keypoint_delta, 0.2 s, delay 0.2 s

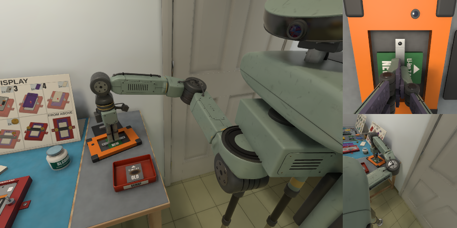R -247 459 552, 0 100 0, -54 0 84, 0. Base. Camera 495, 1 52 85, 100 -1 0

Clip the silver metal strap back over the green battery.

R500521500503500496498500503
